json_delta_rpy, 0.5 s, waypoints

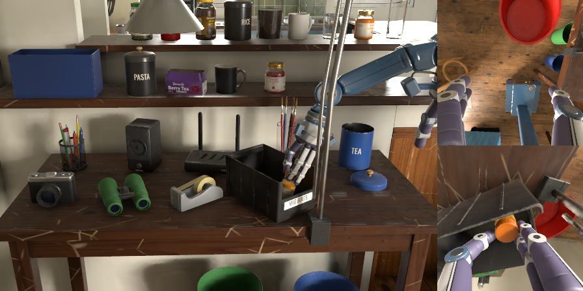R 794 -256 111, 37 14 -92, -28 96 4, 29, tips 0 -31 147, 12 19 157, -12 11 156. L 662 225 360, 0 0 -100, 0 -100 0, 126, tips 0 75 145, 12 -74 147, -12 -74 147. Camera 1039 875 642, -3 -93 -37, -100 3 0

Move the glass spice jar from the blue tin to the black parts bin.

{"right": {"position": {"x": 20.5, "y": -0.5, "z": 1.2}, "rotation": {"roll": 4.2, "pitch": -3.3, "yaw": -11.8}, "grip": 0.12, "thumb": {"thumb_x": 0.0, "thumb_y": 5.5, "thumb_z": -1.0}, "index": {"index_x": 0.0, "index_y": -3.5, "index_z": -0.2}, "middle": {"middle_x": 1.0, "middle_y": -5.4, "middle_z": -1.2}}, "left": {"position": {"x": -0.3, "y": 0.0, "z": -0.4}, "rotation": {"roll": 0.0, "pitch": 0.1, "yaw": 0.0}}}
